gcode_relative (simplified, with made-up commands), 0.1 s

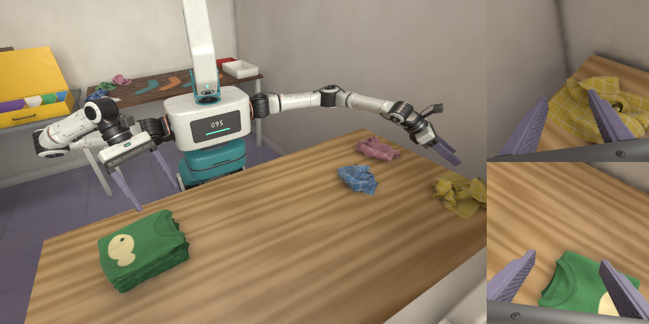R 420 -275 1010, 52 24 -82, 42 -91 0, 100. L 619 733 915, 59 56 -58, 69 -73 0, 62. Base. Camera 960 -233 1450, -75 31 -59, 42 91 -6

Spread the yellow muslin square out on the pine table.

T2 G91 G1 X-0.5 Y10.3 Z-7.7 A0.4 B-0.4 C0.4 S50.3
